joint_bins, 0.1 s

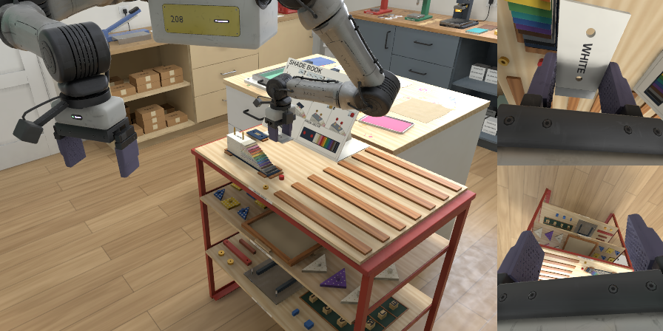R joints 86 2 -88 64 -95 89 -118, 594 57 438, 0 0 -100, 0 -100 0, 94. L joints -20 37 -107 117 -29 -87 -16, -185 132 129, 0 0 -100, -84 54 0, 49. Torso joints 627. Base. Camera 1046 479 757, -81 -31 -51, -34 94 -3

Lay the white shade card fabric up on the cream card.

128 128 128 128 128 128 128 255 126 116 128 124 129 120 125 107 128 128 128 128
